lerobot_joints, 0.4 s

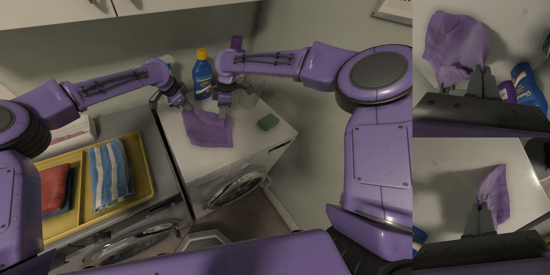R joints 127 18 42 77 -17 -87 -17, 574 -142 129, -5 2 -100, -97 22 5, 5. L joints 112 19 66 73 -41 -64 -11, 626 -2 143, 23 -41 -89, 95 29 11, 6. Torso joints 706. Base. Head -8 52. Camera 125 -10 564, 61 -9 -79, -14 -99 0
{"right_j1.pos": 127.2, "right_j2.pos": 18.0, "right_j3.pos": 42.2, "right_j4.pos": 76.6, "right_j5.pos": -17.5, "right_j6.pos": -86.7, "right_j7.pos": -17.3, "right_grip.pos": 5, "left_j1.pos": 111.8, "left_j2.pos": 18.5, "left_j3.pos": 66.5, "left_j4.pos": 73.0, "left_j5.pos": -40.8, "left_j6.pos": -64.0, "left_j7.pos": -11.4, "left_grip.pos": 7, "t1.pos": 705.6, "forward.pos": 0.0, "left.pos": 0.0, "turn_left.pos": 0.0, "pan.pos": -8.0, "tilt.pos": 52.1}

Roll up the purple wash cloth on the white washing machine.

{"right_j1.pos": 136.8, "right_j2.pos": 23.8, "right_j3.pos": 43.8, "right_j4.pos": 87.8, "right_j5.pos": -18.7, "right_j6.pos": -89.4, "right_j7.pos": -21.1, "right_grip.pos": 0, "left_j1.pos": 121.9, "left_j2.pos": 25.4, "left_j3.pos": 66.5, "left_j4.pos": 88.9, "left_j5.pos": -38.0, "left_j6.pos": -67.1, "left_j7.pos": -1.3, "left_grip.pos": 8, "t1.pos": 705.7, "forward.pos": 0.0, "left.pos": 0.0, "turn_left.pos": 0.0, "pan.pos": -7.9, "tilt.pos": 52.1}
